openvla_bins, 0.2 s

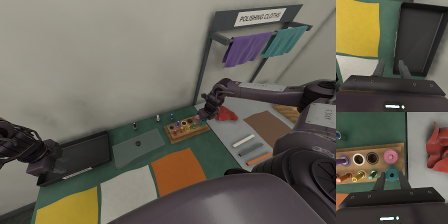R 229 55 752, -5 55 83, 92 -29 25, 37. L -439 222 483, 0 66 75, -39 -69 61, 39. Base. Camera 682, 0 -66 -75

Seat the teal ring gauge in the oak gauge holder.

128 129 129 128 128 128 1 128 128 128 128 128 128 90 128 128 128
